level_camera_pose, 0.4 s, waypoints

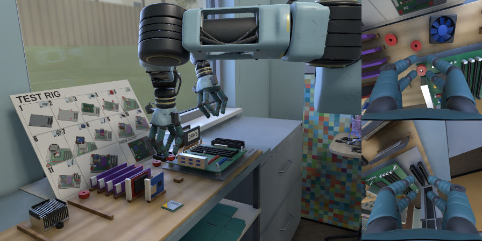R 114 208 1042, 20 93 -31, 84 0 55, 23, tips 19 -20 131, 19 19 131, -19 19 131, -19 -19 131. L -57 275 844, -4 100 5, 74 -1 67, 14, tips 18 15 131, 19 -15 131, -19 -17 132, -19 17 131. Base. Camera 342, -1 22 98, 100 5 0
R528552511520593469584500555023t500500500i500500500m500500500r500500500 L486569461496600505574499567014t500500500i500500500m500500500r500500500 B500500500

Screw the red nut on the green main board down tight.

R528552511521593469584500555023 L484569457493600499481500598001t500496499i500505498m500507498r500495498
